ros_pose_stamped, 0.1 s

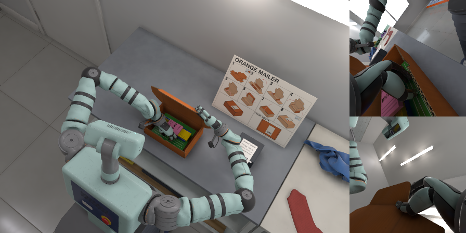R 536 -91 1062, 23 97 0, -30 7 95, 22, tips 21 22 103, 17 56 104, 4 58 104. L 437 5 847, 5 1 -100, -4 100 1, 25, tips 12 -18 104, 18 -54 104, 3 -58 104. Base. Camera -121 -403 2300, 40 27 -87, 57 -82 1
right_pose: {position: {x: 0.5359, y: -0.0908, z: 1.0623}, orientation: {x: -0.029, y: 0.707, z: 0.680, w: 0.191}}
right_gripper: {position: 0.0223}
right_thumb: {thumb_x: 0.0207, thumb_y: 0.0225, thumb_z: 0.1032}
right_index: {index_x: 0.0167, index_y: 0.0563, index_z: 0.1044}
right_middle: {middle_x: 0.0036, middle_y: 0.0584, middle_z: 0.1042}
left_pose: {position: {x: 0.4373, y: 0.0051, z: 0.8468}, orientation: {x: -0.019, y: 0.999, z: 0.006, w: 0.026}}
left_gripper: {position: 0.0246}
left_thumb: {thumb_x: 0.0123, thumb_y: -0.0183, thumb_z: 0.1035}
left_index: {index_x: 0.0176, index_y: -0.0535, index_z: 0.1035}
left_middle: {middle_x: 0.0032, middle_y: -0.0575, middle_z: 0.1044}
base: {forward: 0.0000, left: 0.0000, turn_left: 0.000}

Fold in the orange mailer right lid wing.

right_pose: {position: {x: 0.5354, y: -0.0908, z: 1.0597}, orientation: {x: -0.075, y: 0.705, z: 0.659, w: 0.252}}
right_gripper: {position: 0.0138}
right_thumb: {thumb_x: 0.0137, thumb_y: 0.0275, thumb_z: 0.1022}
right_index: {index_x: 0.0177, index_y: 0.0543, index_z: 0.1034}
right_middle: {middle_x: 0.0036, middle_y: 0.0567, middle_z: 0.1039}
left_pose: {position: {x: 0.4385, y: 0.0043, z: 0.8351}, orientation: {x: -0.018, y: 1.000, z: 0.000, w: 0.025}}
left_gripper: {position: 0.0321}
left_thumb: {thumb_x: 0.0134, thumb_y: -0.0169, thumb_z: 0.1051}
left_index: {index_x: 0.0176, index_y: -0.0625, index_z: 0.1055}
left_middle: {middle_x: 0.0032, middle_y: -0.0615, middle_z: 0.1054}
base: {forward: 0.0000, left: -0.0001, turn_left: 0.000}
